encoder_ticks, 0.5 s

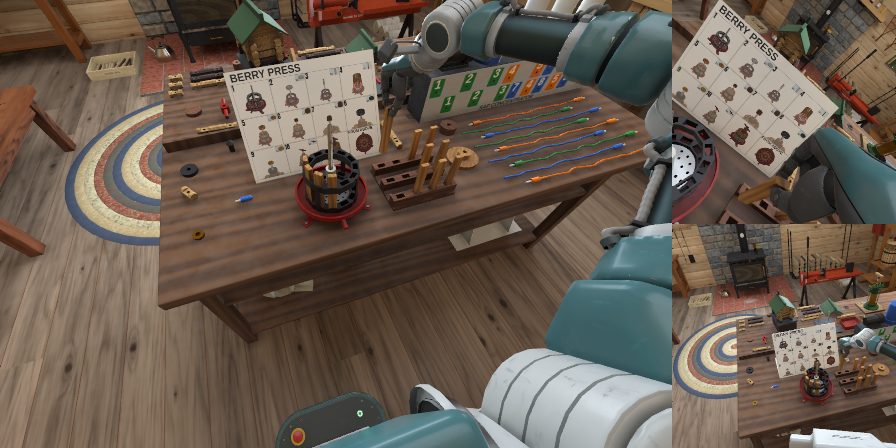R joints 116 57 -123 83 93 -46 21, 653 -318 258, 0 0 -100, 99 12 0, 1, tips 15 34 124, 16 56 126, 6 45 63, -10 43 55, -22 42 51. Torso joints 720. Base. Camera 123 -26 631, 55 -17 -82, -29 -96 0
3366,2691,652,2995,3104,1526,2283,1,15,34,124,16,56,126,6,45,63,-10,43,55,-22,42,51,720,0,0,2048

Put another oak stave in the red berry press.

3447,2689,652,3204,3031,1477,2441,0,16,45,121,18,45,122,6,45,63,-10,43,56,-22,42,51,719,0,0,2048
